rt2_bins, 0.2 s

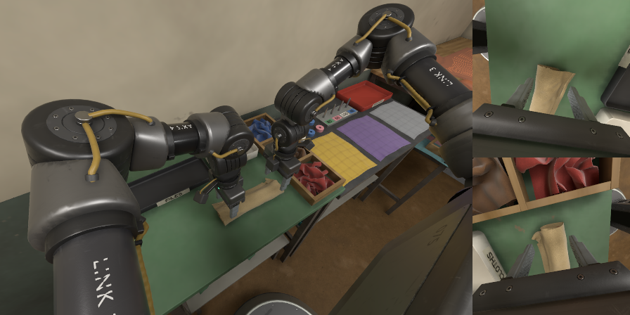R 439 -201 59, -1 0 -100, -100 7 1, 66. L 458 -16 56, -1 -1 -100, 100 -6 -1, 66. Base. Camera 198 175 615, 52 -43 -74, -60 -80 5

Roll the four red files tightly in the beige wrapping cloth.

0 125 128 128 128 127 127 101 125 127 128 127 128 128 101 128 128 128
